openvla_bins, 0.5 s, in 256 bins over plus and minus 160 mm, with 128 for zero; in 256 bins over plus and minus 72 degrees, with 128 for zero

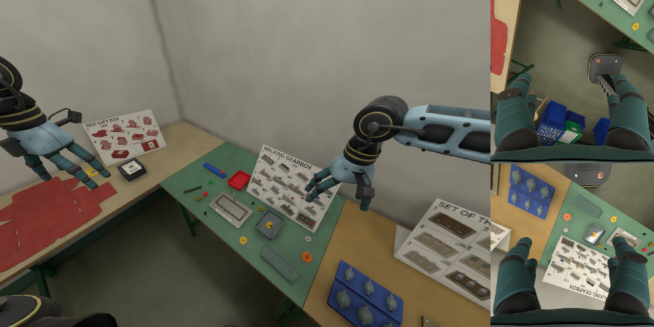R 238 88 433, 0 76 65, -98 -13 15, 112, tips 19 -66 131, 19 66 131, -19 66 131, -19 -66 131. L -412 27 396, 0 76 65, 98 13 -15, 112, tips 19 66 131, 19 -66 131, -19 -66 131, -19 66 131. Base. Camera 779, 1 -76 -66

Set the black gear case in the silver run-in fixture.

131 129 128 128 128 128 255 128 128 128 128 128 128 128 128 128 128 128 128 131 128 127 128 128 128 255 128 128 128 128 128 128 128 128 128 128 128 128 156 169 127
